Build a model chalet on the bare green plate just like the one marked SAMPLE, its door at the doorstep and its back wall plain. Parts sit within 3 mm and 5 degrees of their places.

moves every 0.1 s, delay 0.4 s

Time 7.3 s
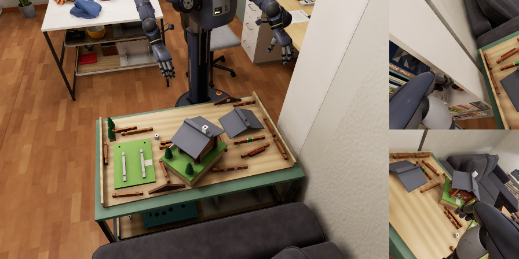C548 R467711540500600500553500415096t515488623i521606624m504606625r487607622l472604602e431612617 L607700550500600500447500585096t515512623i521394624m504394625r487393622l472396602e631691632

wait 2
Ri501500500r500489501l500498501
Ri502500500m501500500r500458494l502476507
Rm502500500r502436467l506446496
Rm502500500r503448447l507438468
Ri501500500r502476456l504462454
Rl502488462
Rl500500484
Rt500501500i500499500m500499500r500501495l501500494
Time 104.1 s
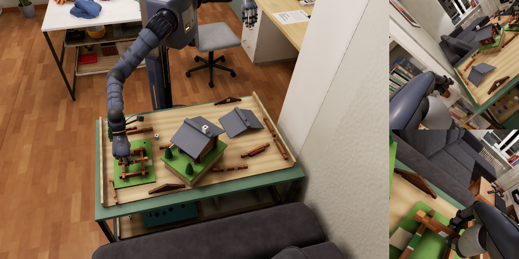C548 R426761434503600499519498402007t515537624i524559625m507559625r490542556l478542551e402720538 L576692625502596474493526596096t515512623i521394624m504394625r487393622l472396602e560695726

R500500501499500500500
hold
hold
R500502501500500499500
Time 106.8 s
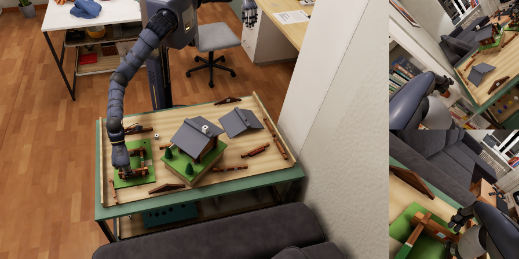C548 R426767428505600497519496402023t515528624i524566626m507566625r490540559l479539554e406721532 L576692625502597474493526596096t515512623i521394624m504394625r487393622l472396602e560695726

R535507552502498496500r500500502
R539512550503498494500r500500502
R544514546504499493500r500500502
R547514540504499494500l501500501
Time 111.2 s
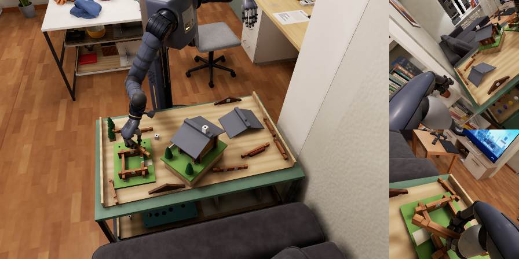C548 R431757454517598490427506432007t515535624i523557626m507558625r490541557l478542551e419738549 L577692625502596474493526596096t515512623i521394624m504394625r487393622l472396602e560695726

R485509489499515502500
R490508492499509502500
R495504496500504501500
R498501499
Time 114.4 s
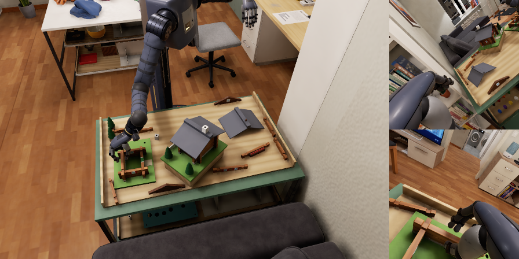C548 R416763441501597478402497483024t515528624i523566626m507566625r490540560l478540554e430738533 L576692625502597474493526596096t515512623i521394624m504394625r487393622l472396602e560695726

R557476477506486502500r500500502e522479465
R558478478506485503500r500500502
R559480479506484503500
R560482479506483504500
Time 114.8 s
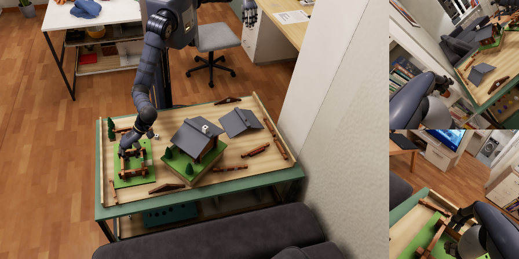C548 R435749432502599486407497464024t515527624i523567626m507566625r490541563l478540558e434731520 L576692625502597474493526596096t515512623i521394624m504394625r487393622l472396602e560695726

R562484481506481504500
R563488483506480505500
R565493486506478506500
R567499490506476507500
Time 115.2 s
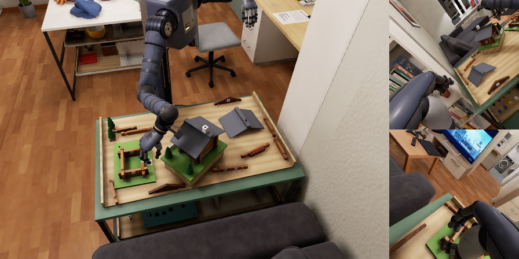C548 R460740423499600496417497444024t515527624i523567626m507566625r490540566l478540559e445722505 L576692625502597474493526596096t515512623i521394624m504394625r487393622l472396602e560695726

R567508497506475507500
R565516504505474508500
R562525512504475508500
R557532519503477507500
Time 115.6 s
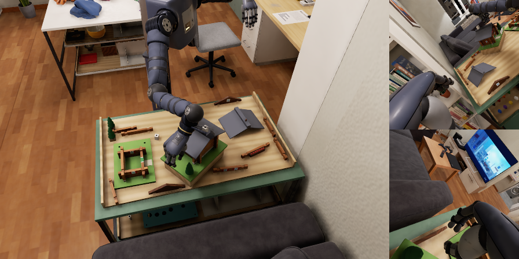C548 R486734415490599505437497422024t515527624i523567626m507566625r490541566l478540559e461711496 L576692625502597474493526596096t515512623i521394624m504394625r487393622l472396602e560695726

R551538525502480506500
R546542529501482506500
R541543530501484506500
R537541530500485505500
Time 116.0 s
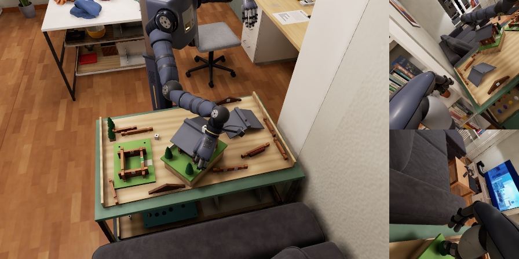C548 R509738415477597507465499406024t515527624i523567626m507566625r490541566l478540559e478708496 L577692625502597474493526596096t515512623i521394624m504394625r487393622l472396602e560695726

R530536526500488504500
R524530521500490503500
R517522515500494502500
R511515510500497501500
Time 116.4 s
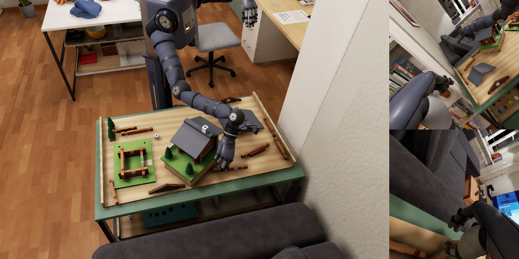C548 R532757427465594501496500400024t515527624i523567626m507566625r490541566l478540559e488714503 L577692625502597474493526596096t515512623i521394624m504394625r487393622l472396602e560695726

R506506504
hold
R500499500
R500500500
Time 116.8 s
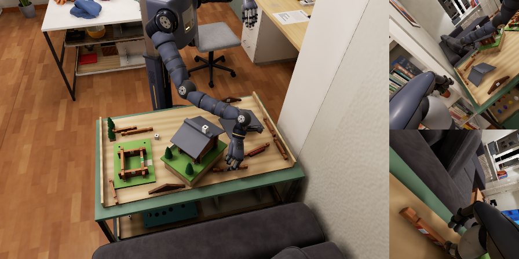C548 R543770436460591496511500401024t515527624i523567626m507566625r490541566l478540559e493718509 L577692625502597474493526596096t515512623i521394624m504394625r487393622l472396602e560695726

R500501500
R500506500500499500500
R500511500
R500515500
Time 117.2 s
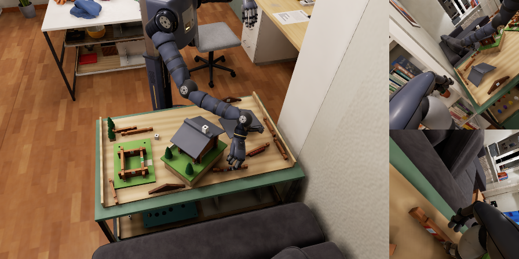C548 R545772438460591495512500401024t515527624i523567626m507566625r490541566l478540559e494718510 L577692625502597474493526596096t515512623i521394624m504394625r487393622l472396602e560695726

R500514499t500504500i500494499m500496500
R500511500t500505500i500493499m500495500
R500507500m500495500
Rt500504500i500496500m500495500
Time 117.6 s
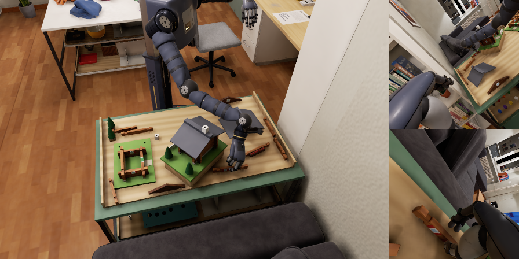C548 R545775437460591495513500401024t515527624i523567626m507566625r490541566l478540559e495718510 L577692625502597474493526596096t515512623i521394624m504394625r487393622l472396602e560695726

R500501500t500504500i500496500m500495500
Rt500504500m500495500
Rt500501500i501500500m500499500
R500499500t501507498i500498499m499497498r500500499
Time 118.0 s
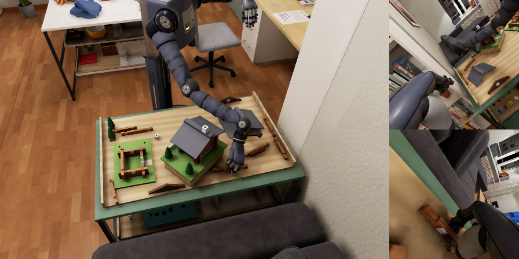C548 R544779437460591495513500401014t515532624i523560625m507561625r490541566l478540559e497718511 L577692625502597474493526596096t515512623i521394624m504394625r487393622l472396602e560695726

R500492500t502513496i499495498m499494497r500500497l501500498
R499482499t502517494i498492497m499492496
R497473493r500500497l501500497
R494468486500499500500i498491497m500492496r500500497
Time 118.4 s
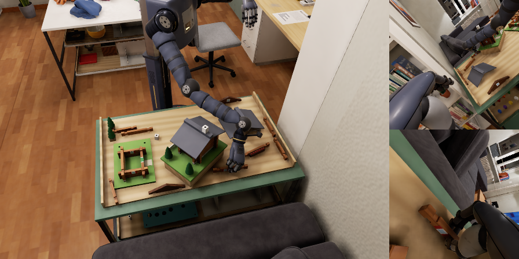C548 R545779437460591495513500401010t515533625i524558625m507558626r490541566l478540559e497718511 L577692625502597474493526596096t515512623i521394624m504394625r487393622l472396602e560695726

R486461478500497500500l500500498e483491482
R477456474500494500500r500500497l500500498
R467454472499491500500l500500498
R462456473499488499500
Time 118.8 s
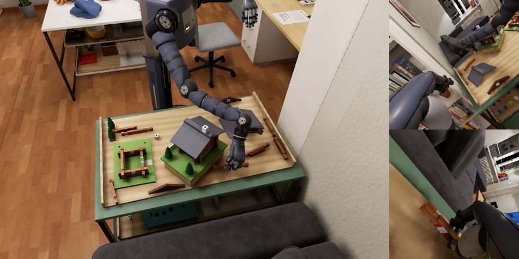C548 R544771435460591495513500401007t515536624i524558625m506557625r490540562l479540557e495718510 L577692625502597474493526596096t515512623i521394624m504394625r487393622l472396602e560695726

R457459474499486498500r500501497l500501498
R454462475499485498500
R449467476499483497500
R446472479499480496500t501516495m499492497r499501499l500501498
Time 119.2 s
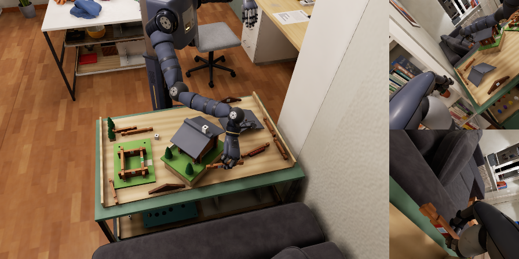C548 R533753424461591489524499403007t515535624i523558625m507557625r490540559l479540554e483715502 L577692625502597474493526596096t515512623i521394624m504394625r487393622l472396602e560695726

R444480483499479496500
R443486486499478496500
R444494491499477496500t501516494r500502499
R444500496499476496500
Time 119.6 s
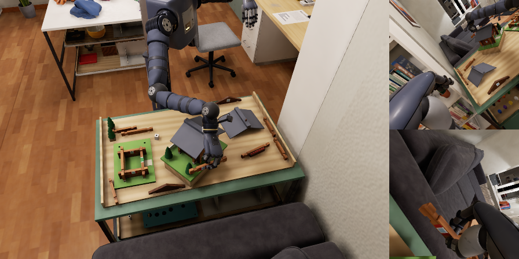C548 R515739415467592481543497410007t515535624i523558625m507557625r490541557l478541552e460711495 L577692625502596474493526596096t515512623i521394624m504394625r487393622l472396602e560695726

R442508503500475498500
R439515509500474501500
R441521517499474502500
R444525526499475503500
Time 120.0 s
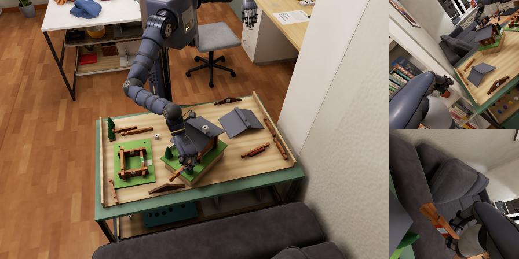C548 R489733408483593469573491433007t515535624i523558625m506557625r490543556l478542551e432705497 L576692625502596474493526596096t515512623i521394624m504394625r487393622l472396602e560695726

R450527535499476504500 L500500500
R457529541498477504500
R463530544498479504500
R468531546500481503500
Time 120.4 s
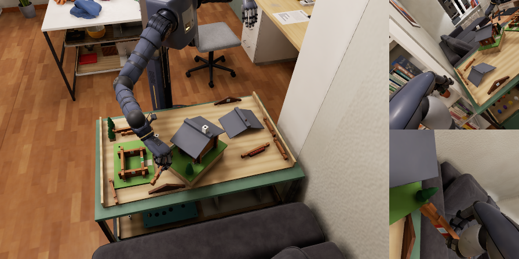C548 R464739413496593463593490465007t515535624i523558625m506557625r490543556l478542551e418709508 L576692625502597474493526596096t515512623i521394624m504394625r487393622l472396602e560695726

R474529542501483502500
R479526536501487501500
R485522527501491500500
R490517518501495500500
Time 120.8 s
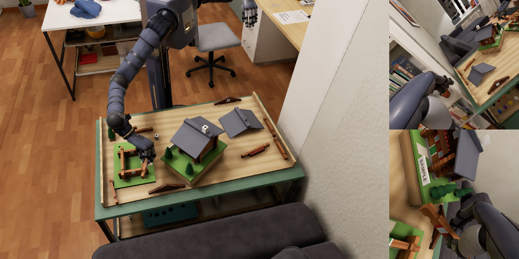C548 R447750430504591459600494497007t515535624i523558625m506557625r490543556l478542551e409716522 L576692625502597474493526596096t515512623i521394624m504394625r487393622l472396602e560695725

R495511511
R498505505501499500500
R500501501
hold
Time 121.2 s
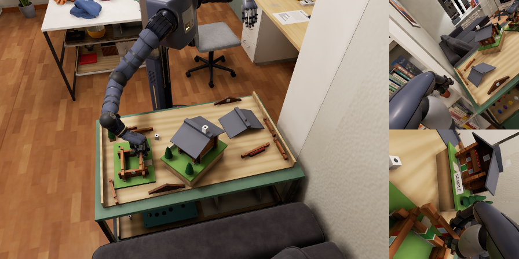C548 R438760444510591460599495514007t515535624i523558625m506557625r490543556l478542551e405720533 L576692625502597474493526596096t515512623i521394624m504394625r487393622l472396602e560695725

hold
R501502500500496502500
R501504500500492504500
R500506500500494503500
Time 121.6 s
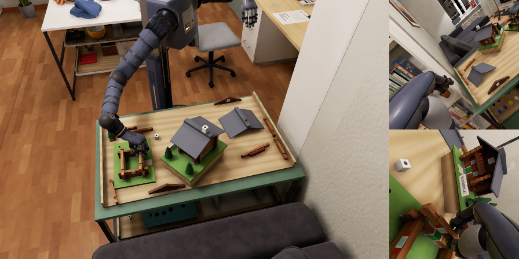C548 R438762446511591461599495515007t515535624i523558625m506557625r490543556l478542551e404721535 L576692625502597474493526596096t515512623i521394624m504394625r487393622l472396602e560695726

R500507501
R500508501
R500508500
R500506500
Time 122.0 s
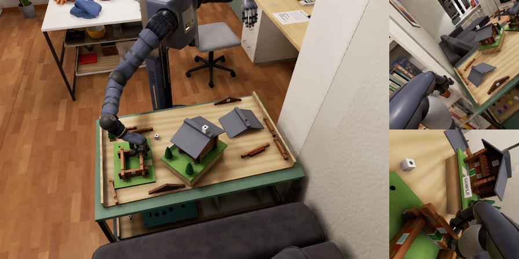C548 R438763446510592462597498522007t515535624i523558625m506557625r490543556l478542551e404720533 L576692625502596474493526596096t515512623i521394624m504394625r487393622l472396602e560695726

R500505500
hold
hold
Rt501512496i499494498m499494497
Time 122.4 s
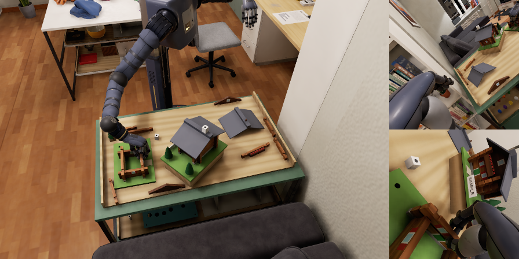C548 R438767446510592462597498523007t515536624i523558625m506557625r490543556l478542551e405721533 L576692625502597474493526596096t515512623i521394624m504394625r487393622l472396602e560695726

R500500500t500504499i500498499m500498499
R499499500t500499500i500501500m500501500
Rt500498500i500502500m500502500
R500499500t500497500i500503500m500503500
R500497500t500500499i499500500m500500499
R500492500t500498500i500502500m500502500
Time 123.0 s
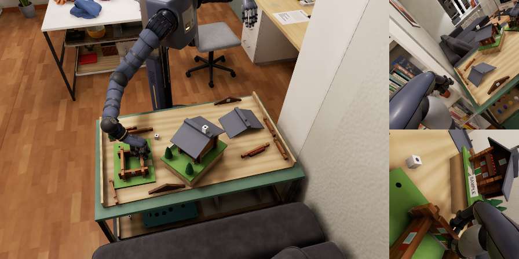C548 R438768446510592462597498523007t515535624i523558625m506557625r490543556l478542551e406721533 L576692625502596474493526596096t515512623i521394624m504394625r487393622l472396602e560695726

R500487499501501500500t500499500m500503500r500500503l500499501
R501485494502508500500r500498506l501498505
R501484489503515500500r500496505l500499504
R500484484505523500500i500501500r500498505l501499506
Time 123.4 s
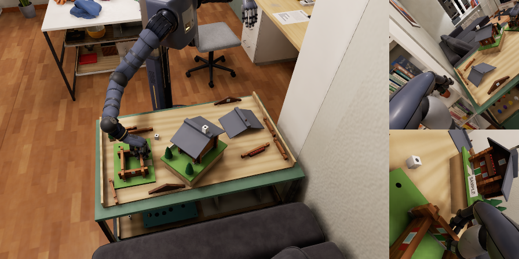C548 R438767446510592462597498523013t515532624i523561625m506560625r490543556l478542551e405721533 L576692625502597474493526596096t515512623i521394624m504394625r487393622l472396602e560695726

R499484481507528500500r500501503
R497486480507531500500r500501503l501499504
R495488479508532499500r500500502l500500502
R494490479508532498500
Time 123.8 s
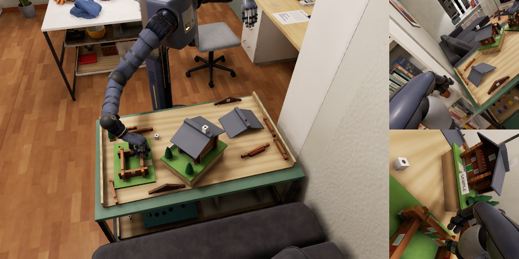C548 R438762445507593463599498515016t515532624i523562625m506563625r490542560l478540553e404720532 L576692625502597474493526596096t515512623i521394624m504394625r487393622l472396602e560695726

R493493480508532498500r500499501
R492495481508532497500
R491497481507532496500
R490499481506532495500
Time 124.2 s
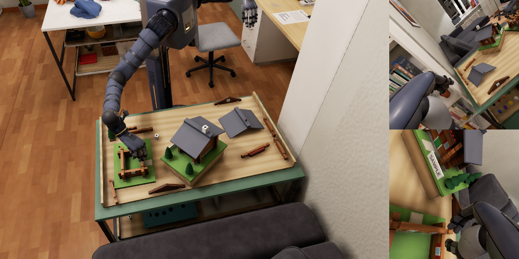C548 R436755436492597475595499467016t515532624i523563625m506563625r490541565l479539559e405718529 L576692625502596474493526596096t515512623i521394624m504394625r487393622l472396602e560695726

R488500482505532494500
R488501483503532494500
R487503484501532494500
R487505485499532494500
